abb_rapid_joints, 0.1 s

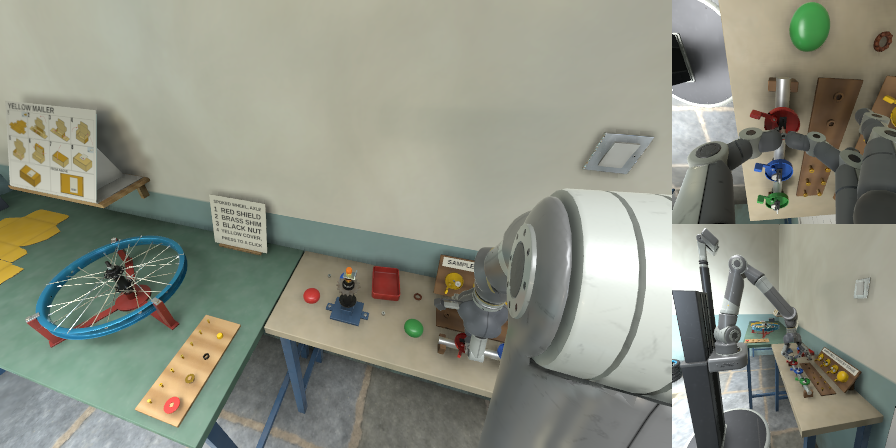R joints -43 10 -54 132 -4 42 -24, 451 -80 76, 9 -9 -99, 99 -5 9, 3, tips 0 -14 158, 30 100 174, 0 12 160, -30 100 173. Torso joints 653. Base. Camera 24 175 735, 76 17 -62, 22 -98 0
MoveAbsJ [-42.9,10.5,-54.3,132.3,-3.6,41.7,-23.8], vmax, fine, tool0;
g_MoveTo 2.8;
Set_thumb [0.0,-14.5,157.9];
Set_index [30.3,100.2,173.5];
Set_middle [0.0,11.6,160.3];
Set_ring [-30.3,99.7,173.4];
Set_torso [653.2];
Set_base [0.0,0.0,0.0];

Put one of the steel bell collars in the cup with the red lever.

MoveAbsJ [-42.1,11.2,-53.7,132.6,-2.3,40.8,-24.5], vmax, fine, tool0;
g_MoveTo 0.0;
Set_thumb [0.0,-10.8,156.0];
Set_index [30.3,100.3,173.5];
Set_middle [0.0,6.5,157.9];
